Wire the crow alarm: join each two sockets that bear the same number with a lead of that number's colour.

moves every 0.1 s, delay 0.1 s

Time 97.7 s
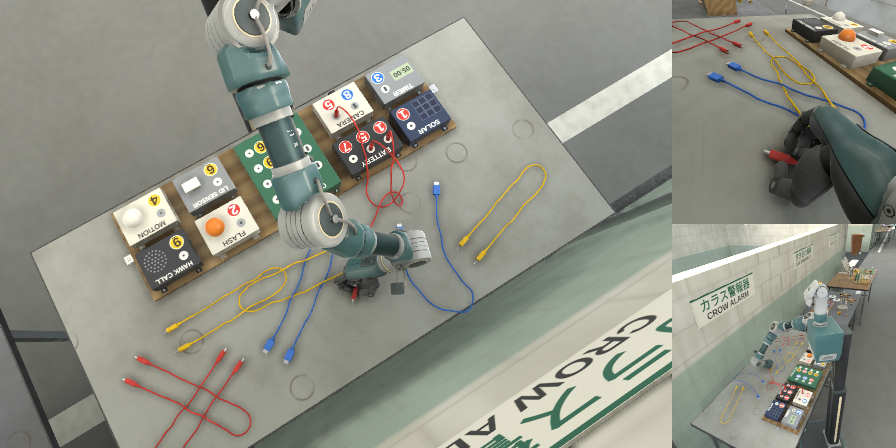C576 R515796280488587451403500523011t517528606i518566608m507544574r490540566l479539560e492697302

R499499501
hold
hold
hold
hold
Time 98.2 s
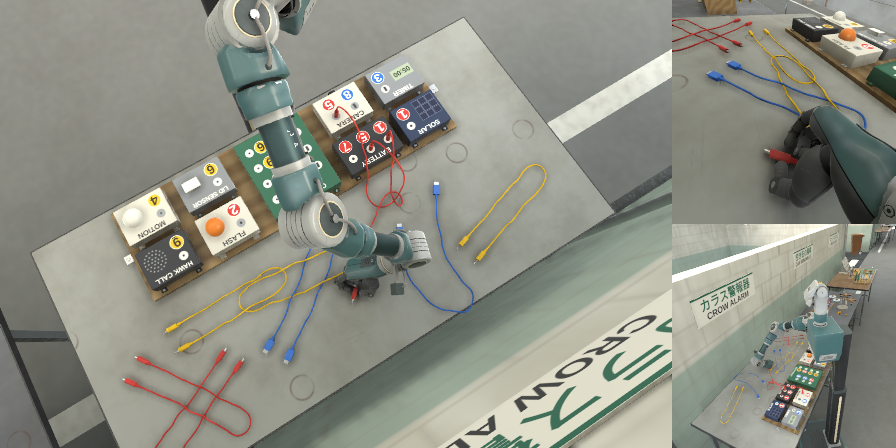C576 R515797280488587452403500524011t517528606i518566608m507544574r490540566l479539560e492697302

hold
hold
R500499502501501500500
R500498502505501499500
R499497501510500498500
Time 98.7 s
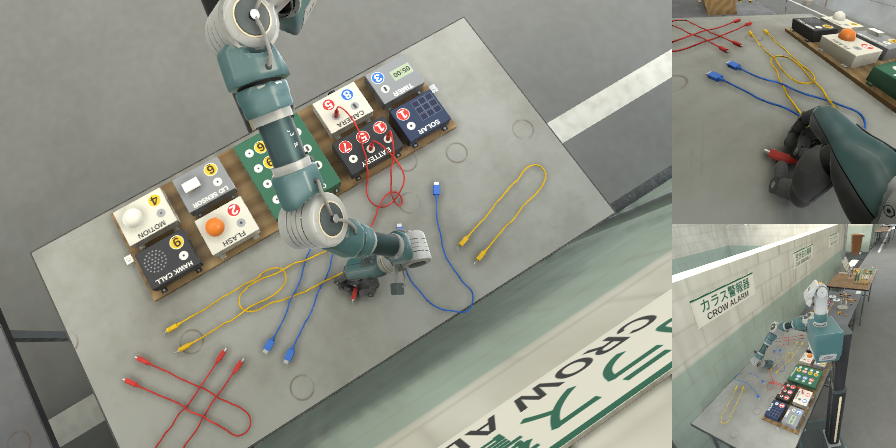C576 R515797280488587452403500524011t517528606i518566608m507544574r490540566l479539560e492697302

R499497500513500497500
R499498501513501496500
R500500502508501497500
R499502502
R500503502
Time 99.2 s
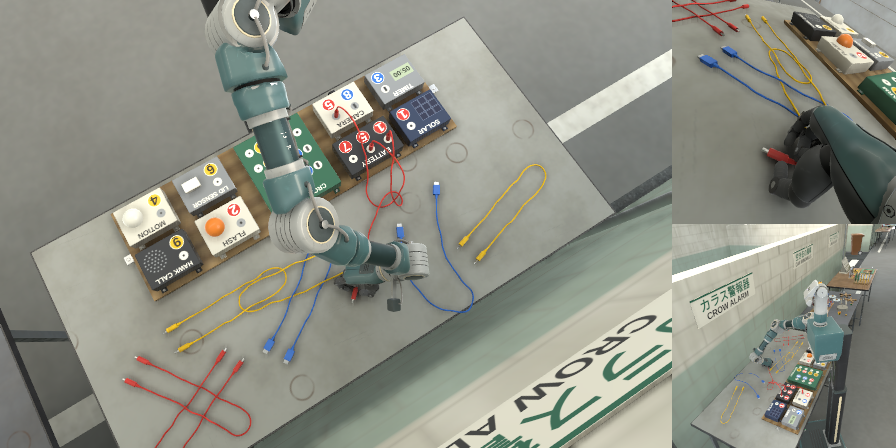C576 R515796280492595470403500525011t517528606i518566608m507544574r490540566l479539560e488695300

R500503501
R499504501
R499504501
R499504501
R500503501
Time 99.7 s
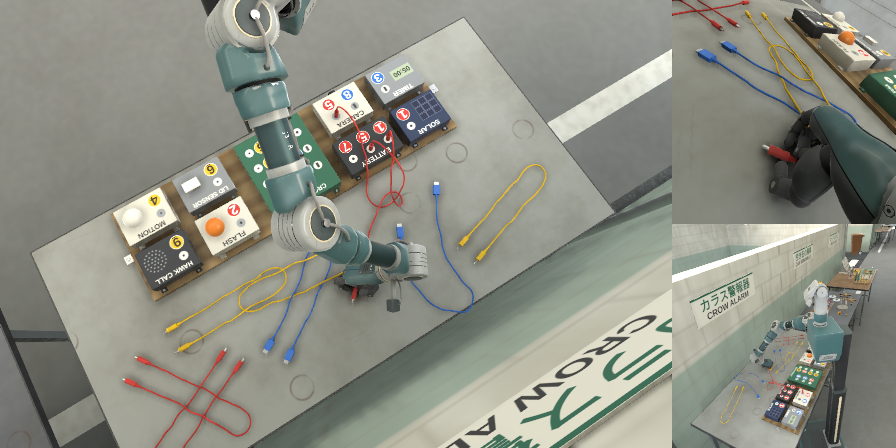C576 R515799281492595470403500525011t517528606i518566608m507544574r490540566l479539560e489696301

R499499501
hold
hold
hold
hold
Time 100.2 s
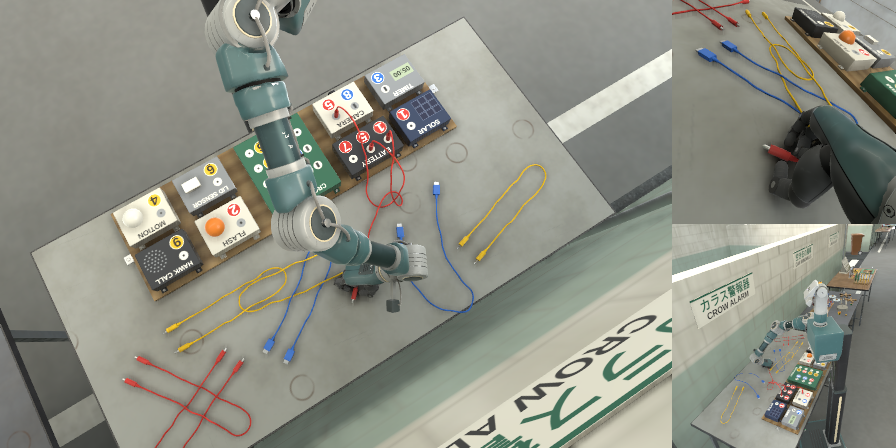C576 R515799280492595470403500525011t517529606i518566608m507544574r490540566l479539560e489696301

hold
Rt500504500i500496500
Rt500505500i500495500
Ri500495500
Ri501495500
Ri501495500
Rt500501500i501495500
Rt500502500i500495500
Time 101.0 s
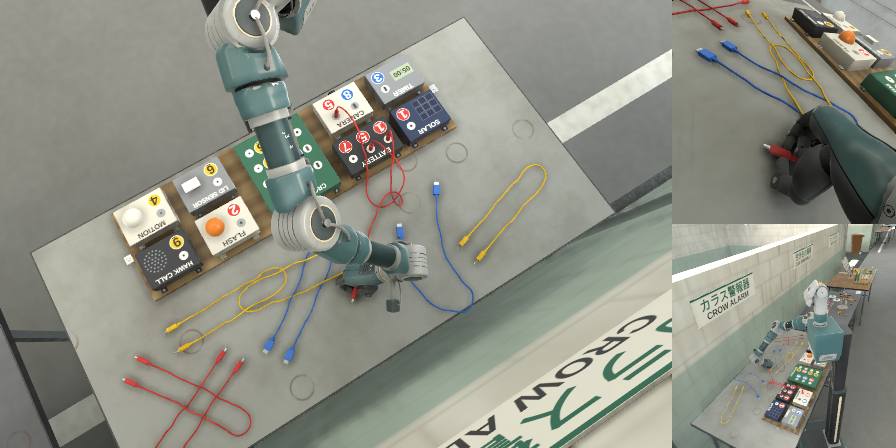C576 R515799280492595470403500525003t517533606i519559608m507544574r490540566l479539560e489696301

Rt500502499i500496498m500500499
Rt501509495i501491494m500500497r500500497l500500498
Rt502515491i503487490l501500497
Rt502515491i503487491m500500497r500500497
Rt502516491i503485491m500500497r500500497l501501497
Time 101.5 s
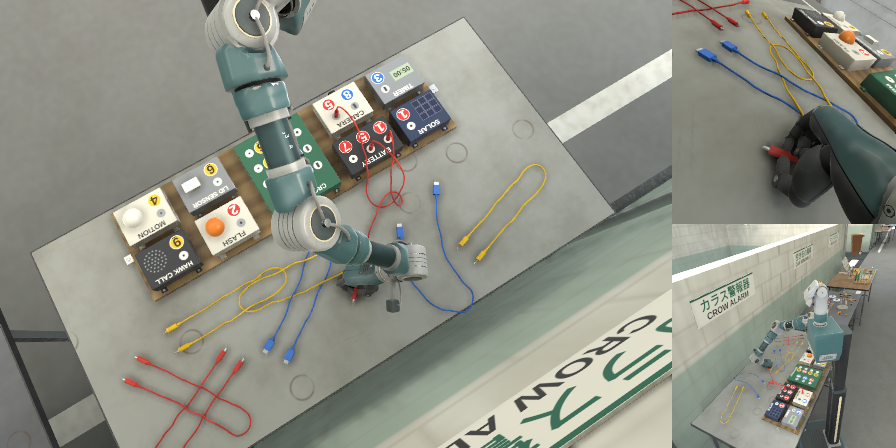C576 R515799280492595470403500525000t517535605i519556607m507544572r490540564l479539558e489696301

R500498502t502516492m500500497r500500497
R500496502t502515493m500500497l500500498
R500492501t502511495i502489494m500500497r500500497l500500498
R499484501t501506497i501493497m500500497l500500498
R500475503503501500500m500500497r500501497l500501498
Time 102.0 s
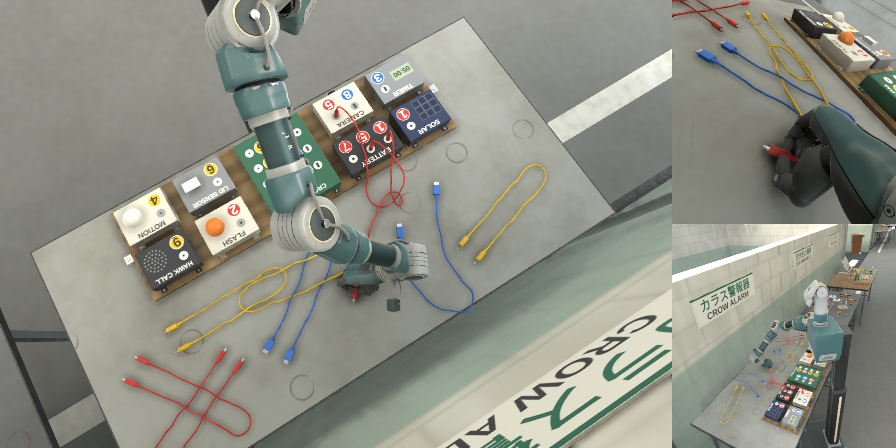C576 R515798281492595470403500525000t517535606i519556607m507544568r490540560l479540554e488695300

R501465508511502497500t501507497m500500497l500501498
R504458513519504494500t501508496i502492495m500500497
R506457519523507492500t501510495i502490494m500501498r499501499l500501499
R508460526525510491500t502512494i502488493l500501499
R510464532525512491500t502514493i501487492r500501499
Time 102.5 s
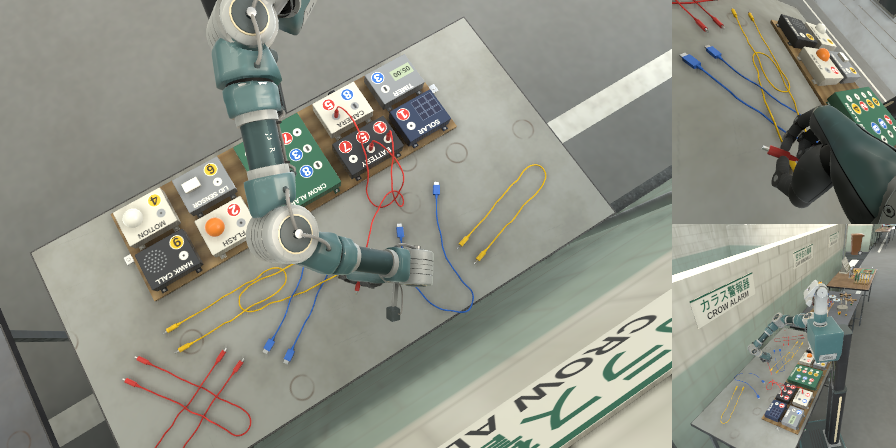C576 R517779286498600493405500531000t518535606i521556608m507544563r490541557l478541552e478685293

R512468537523514490500t502515492i501486491r500502499
R513473540521516489500t502516491i503485490
R514478542520518488500
R514482543518520488500
R514485544515522488500
